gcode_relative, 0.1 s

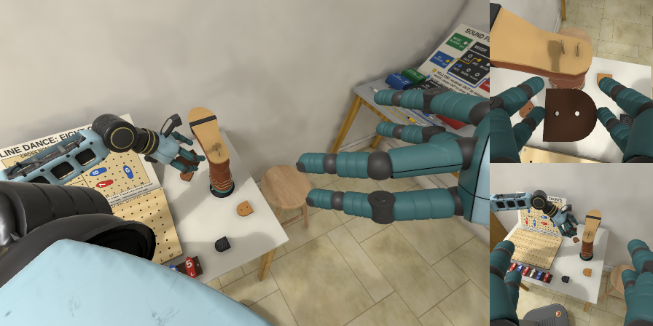R 294 31 1404, 18 84 -50, 97 -23 -4, 112, tips 19 -66 131, 19 66 131, -19 66 131, -19 -66 131. L 375 397 1060, 59 -22 -77, -35 -94 0, 55, tips 19 35 131, 19 -36 131, -19 -37 131, -19 37 131. Base. Camera 113 42 1564, 51 33 -80, 55 -84 0

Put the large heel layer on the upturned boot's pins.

T1 G91 G1 X0.6 Y0.3 Z-0.1
T2 G91 G1 X11.1 Y-3.6 Z1.7 A-0.1 B0.0 C-1.6 S54.6
T2 M100 (middle) 0.0 1.1 -0.9
